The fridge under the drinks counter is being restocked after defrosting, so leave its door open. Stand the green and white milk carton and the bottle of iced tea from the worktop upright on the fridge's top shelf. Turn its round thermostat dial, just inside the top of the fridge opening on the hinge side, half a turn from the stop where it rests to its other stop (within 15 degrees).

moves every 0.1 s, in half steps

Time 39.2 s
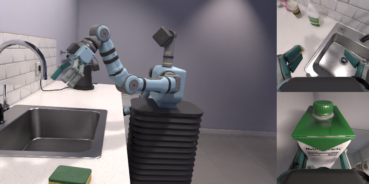C512 R411661623415544472469501595059e511604633 L436530416453576455435504576120e493535464

hold
hold
hold
R503498501
R503502501
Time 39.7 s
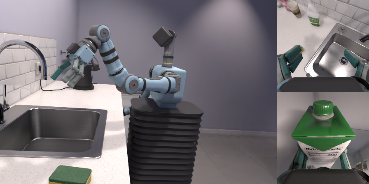C512 R411661623415544472469500595059e511604633 L436530416453576455435504576120e493535464

R501506502
R500508500 L502500499
R502510499
R503496501
hold
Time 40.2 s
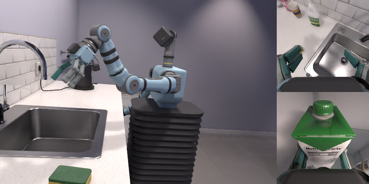C512 R411662623414544472469500595059e510604633 L437530416452576455435504576120e493535464

R500496500
L503498501
hold
hold
R500498500500500500536
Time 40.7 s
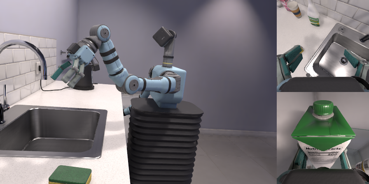C512 R411662623415544472469500595059e510604633 L436530416452576455435504576120e493535464

hold
hold
hold
hold
hold
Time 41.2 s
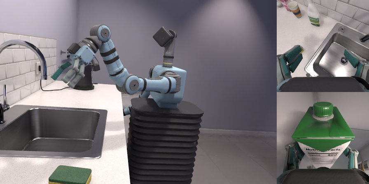C512 R411661623415544472469500595095e510604633 L437530416452576455435504576120e493535464

R504502500
R527498509
R554496518
R581494527
R593490531
